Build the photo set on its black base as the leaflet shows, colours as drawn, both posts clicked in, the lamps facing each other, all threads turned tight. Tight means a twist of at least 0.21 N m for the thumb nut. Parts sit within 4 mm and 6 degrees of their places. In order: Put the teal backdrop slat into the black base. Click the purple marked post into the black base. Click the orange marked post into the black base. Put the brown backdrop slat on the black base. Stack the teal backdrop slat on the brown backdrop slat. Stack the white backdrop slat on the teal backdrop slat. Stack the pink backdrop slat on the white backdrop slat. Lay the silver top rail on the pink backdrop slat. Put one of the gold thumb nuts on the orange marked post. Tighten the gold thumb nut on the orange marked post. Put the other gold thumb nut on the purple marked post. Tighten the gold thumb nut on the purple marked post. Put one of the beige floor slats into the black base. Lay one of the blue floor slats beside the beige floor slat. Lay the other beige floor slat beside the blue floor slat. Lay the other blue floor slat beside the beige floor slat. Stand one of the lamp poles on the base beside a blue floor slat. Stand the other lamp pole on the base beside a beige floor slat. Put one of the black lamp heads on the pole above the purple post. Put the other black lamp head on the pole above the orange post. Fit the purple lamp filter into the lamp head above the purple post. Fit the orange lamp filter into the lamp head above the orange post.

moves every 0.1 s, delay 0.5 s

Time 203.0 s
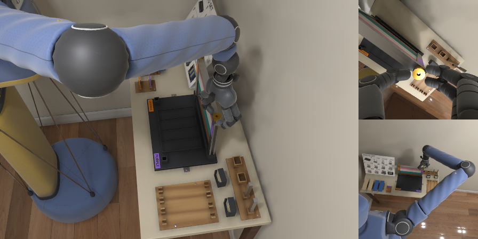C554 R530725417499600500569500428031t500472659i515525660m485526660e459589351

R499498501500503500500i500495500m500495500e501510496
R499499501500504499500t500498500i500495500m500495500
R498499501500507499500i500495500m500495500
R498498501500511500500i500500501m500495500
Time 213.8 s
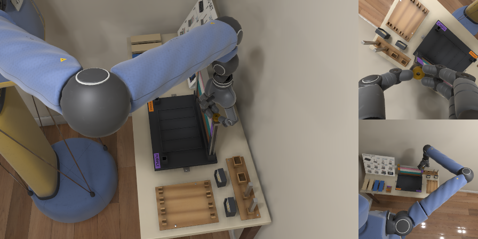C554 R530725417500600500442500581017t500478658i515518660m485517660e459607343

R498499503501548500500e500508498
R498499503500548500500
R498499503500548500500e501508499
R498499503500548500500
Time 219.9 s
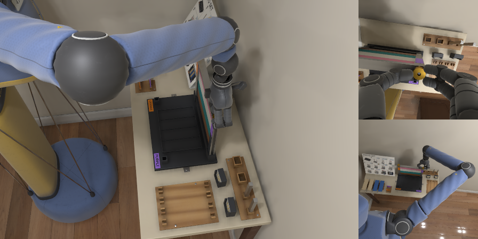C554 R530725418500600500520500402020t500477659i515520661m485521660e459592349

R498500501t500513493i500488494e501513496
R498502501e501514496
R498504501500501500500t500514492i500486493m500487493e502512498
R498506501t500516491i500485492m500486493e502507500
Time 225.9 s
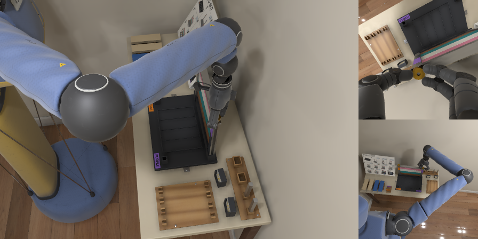C554 R530726417501600500532500595019t500478657i515519660m485519660e458610342

R499506502499458500500e503498504
R499506502499458500500e503497504
R499506502500458500500e502498503
R499506502500461500500e502498503
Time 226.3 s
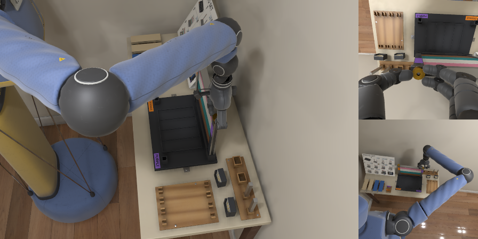C554 R530726417501600500481500598019t500478657i515519660m485519660e459607343

R499506502499475500500e503500503
R499506502499490500500
hold
hold
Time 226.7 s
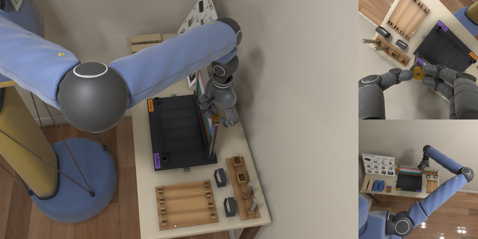C554 R530726417501600500427500568019t500478657i515519660m485519660e459604344

R499505501
R498505500500501500500
R498505500500508500500
R498505500500516500500
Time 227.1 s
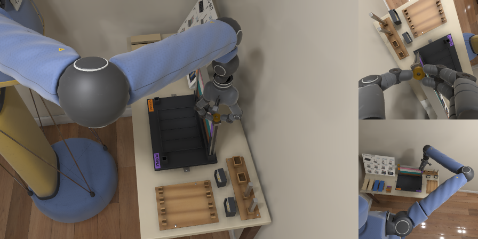C554 R530726417500600500407500537019t500478657i515519660m485519660e459602345

R498505500500524500500
R498505500499531500500e501507499
R498505500499534500500e501507499
R498505500500534500500e501508499
R498505500500534500500
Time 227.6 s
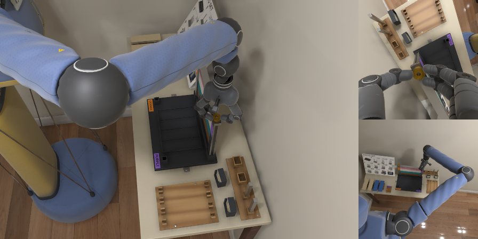C554 R530726417500600501409499541019t500478657i515519660m485519660e459603344

R498505500500534500500
R497505500500534500500
R497505500499535500500e501507499
R497505500499534500500e502505501
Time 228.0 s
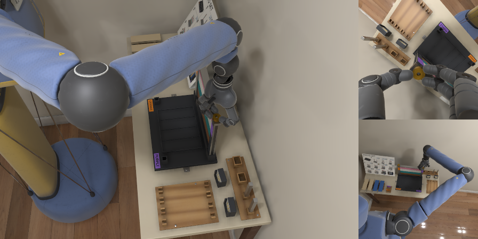C554 R530726417500600500434500575019t500478657i515519660m485519660e459605344

R497505500500534500500e500507498
R497505500500534500500e501508499
R497505499500534501500
R497505500500534501500
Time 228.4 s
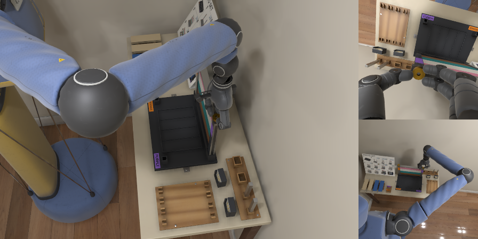C554 R530726417501600501479500598019t500478657i515519660m485519660e458608342

R497505500500533500500
R497505500500526500500
R499498501500491500500
Rm500484492
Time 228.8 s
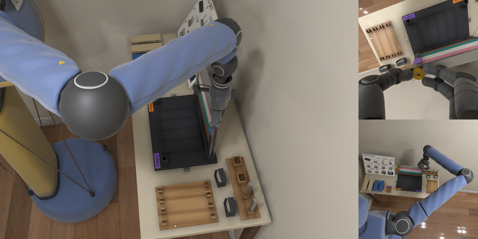C554 R530726417501600500523500597019t500478657i515519660m485519660e458609342

hold
hold
hold
R499500500500504500500t500510495i500491495m500490495e501500501
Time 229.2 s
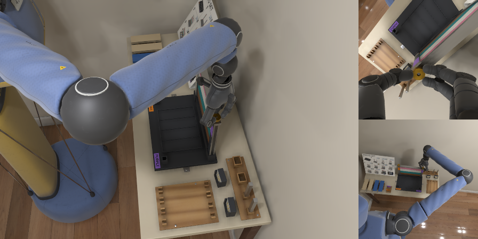C554 R530726417501600500567499574019t500478657i515518660m485520660e458611341

R499500501500507500500t500502499i500498499m500498499e501499501
R499500501500506500500t500499500i500501500m500501500
Rt500497500i500503500m500503500
R499497500t500496500i500505500m500504500
R498493501t500493501i500509500m500507500
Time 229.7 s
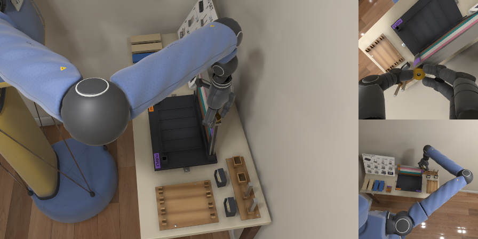C554 R530725417501600500555500583018t500478658i515519660m485520660e458611341

R498486502t500492501i500510500m500508500e499489502
R498481501e499480505
R498479501
R498482501
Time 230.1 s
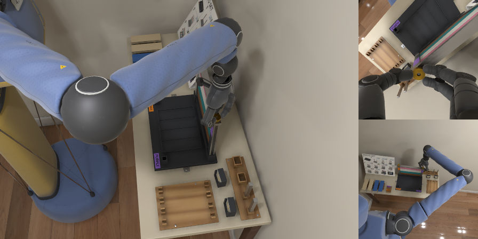C554 R530726417500600500561500579020t500477657i515519660m485521660e458611341

R499489501
hold
hold
hold
